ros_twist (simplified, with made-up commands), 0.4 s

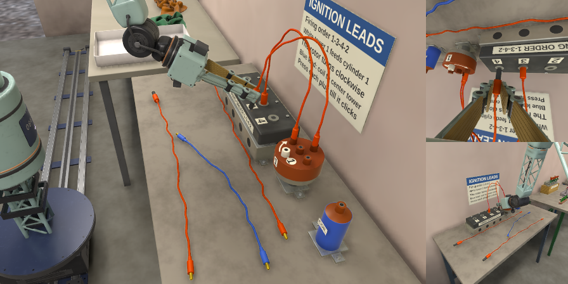R 863 -353 205, 84 -27 -47, 31 95 1, 19. Camera 539 -1132 712, 20 74 -64, 97 -26 0

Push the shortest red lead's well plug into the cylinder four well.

twist: {linear: {x: 0.126, y: -0.034, z: -0.040}, angular: {x: -0.13, y: -0.37, z: 0.09}}
gripper: {position: 0.001}
